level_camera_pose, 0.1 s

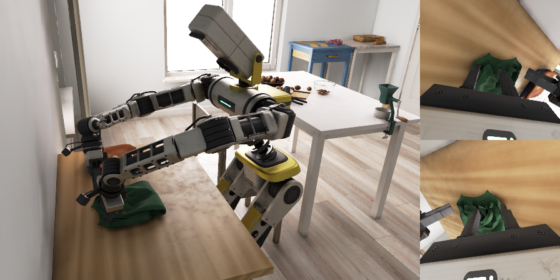R -364 652 1050, 18 88 -43, -41 47 78, 46. L -297 653 910, -27 88 38, -45 -46 76, 44. Base. Camera 710, 1 41 91, 100 -3 0
R409663512518588457459547578046 L426663478473588538455454576044 B500500500

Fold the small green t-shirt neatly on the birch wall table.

R409664511516591461465542584046 L425664479476591535448458574043
